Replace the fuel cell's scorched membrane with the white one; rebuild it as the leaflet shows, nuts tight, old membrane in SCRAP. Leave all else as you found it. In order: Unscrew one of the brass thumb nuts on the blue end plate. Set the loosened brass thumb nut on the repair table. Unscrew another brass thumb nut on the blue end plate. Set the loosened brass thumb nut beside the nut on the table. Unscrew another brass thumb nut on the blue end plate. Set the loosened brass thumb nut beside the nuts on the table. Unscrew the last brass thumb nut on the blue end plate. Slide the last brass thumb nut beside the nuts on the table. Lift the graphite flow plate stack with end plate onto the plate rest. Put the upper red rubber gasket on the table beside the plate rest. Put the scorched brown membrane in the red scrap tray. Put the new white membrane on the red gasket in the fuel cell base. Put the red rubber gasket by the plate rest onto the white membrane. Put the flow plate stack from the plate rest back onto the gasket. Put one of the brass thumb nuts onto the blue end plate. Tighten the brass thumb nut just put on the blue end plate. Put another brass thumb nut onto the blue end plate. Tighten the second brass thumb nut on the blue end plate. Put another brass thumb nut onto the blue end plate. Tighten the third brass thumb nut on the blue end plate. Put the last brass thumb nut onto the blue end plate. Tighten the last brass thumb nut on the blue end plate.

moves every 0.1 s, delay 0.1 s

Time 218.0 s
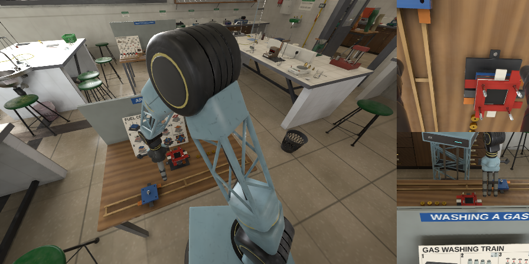C547 R445684352500600500467500594152t500408676i530616664m500590678r470625657e500523306

R478512456
R478512456i500506495
R478512456
R480512462
R484511468i500505496
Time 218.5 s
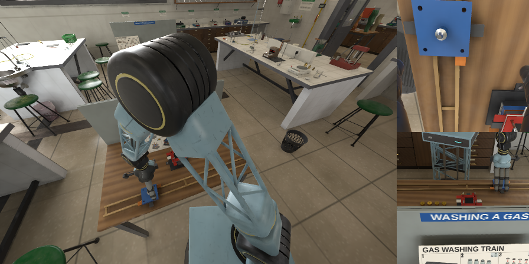C547 R433691329500600500467500594152t500408676i530618663m500590678r470625657e490525296

R489509477i500505496
R493507486499499500500i500505496
R496504494i500504496
Ri500503497
hold
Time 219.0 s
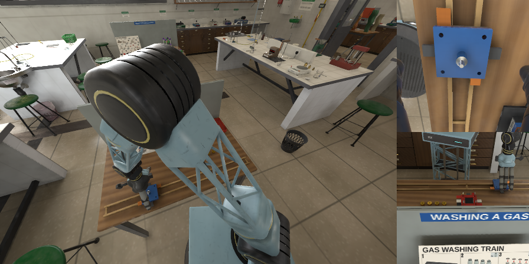C547 R429694320500600500466500594152t500408676i530623659m500590678r470625657e485528293

R501499500
hold
hold
R500515500t500502501m500498501
R500530500t500507503i500497503m500490504r500497503
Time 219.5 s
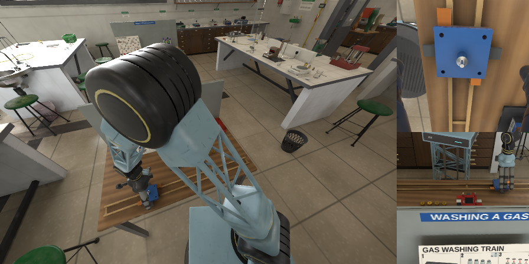C547 R429695320500600500466500594152t500408676i530624657m500590678r470625657e485527293

R500534500t500502501i500501500m500498501r500499500
R500528500t500507502i500496503m500489503r500497503
R501519499501501501500t500512504i500495504m500481504r500495504
R500514500t500516505i500491507m500473505r500493505
R500508499t500494497i500503497m500510496r500505496
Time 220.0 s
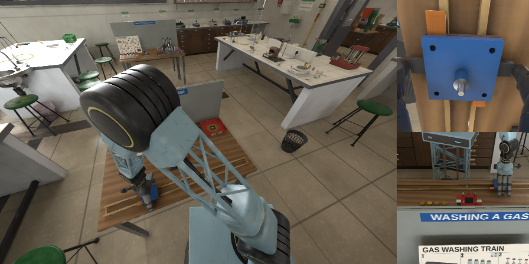C547 R429709320500600500467500594140t500416679i530617664m500579682r470619662e475536297

R501505500t500492496m500513495r500505496
Rt500499499i500512490m500500499r500510491
Rt500520505i500507494m500467505r500503497
Rt500539507i500501499m500438503r500498502
Rt500499499i500506494m500504499r500505495
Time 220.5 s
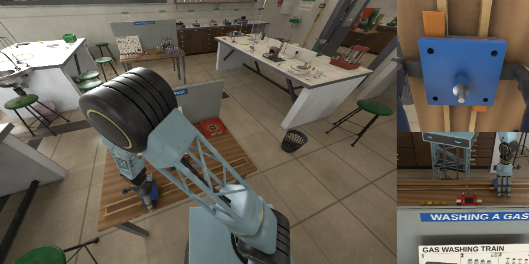C547 R429711320500600500467500594139t500416678i530618663m500578681r470618663e474537298

Rt500514503i500505496m500479503r500505496
Rt500530504i500503497m500452501r500501499
R500499500t500543504i500497502m500433496r500492506
R500497500i500493506
R500495500t500543503i500492506m500433495r500492506
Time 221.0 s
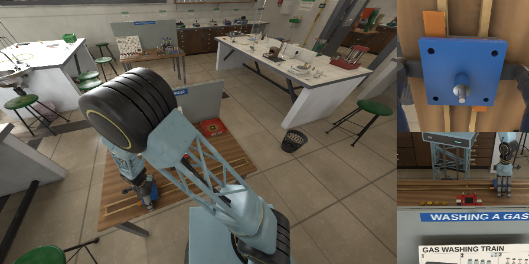C547 R429711320500600500467500594137t500417678i530617663m500578681r470615665e474537297

R500490500i500492505r500497502
R501484501i500492505
R503478505i500492505r500501499
R507472511i500492505
R513468521
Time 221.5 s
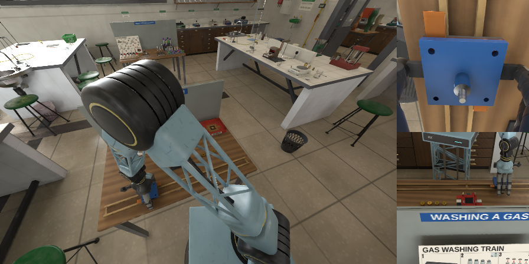C547 R430704322500600500467500594137t500418678i530605672m500578681r470605672e478534296

R519468530
R522472537
R522475540
R523477541
R524480541
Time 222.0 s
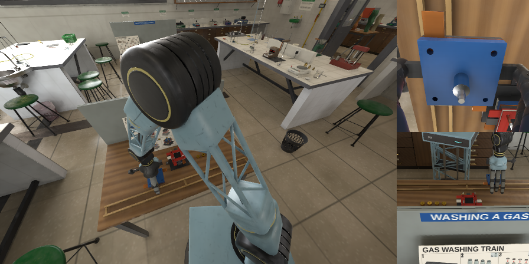C547 R440690339499600500467500594136t500417677i530600674m500577681r470603673e492525301

R524482542
R524484542
R525485543
R525487543e512500513
R525491544
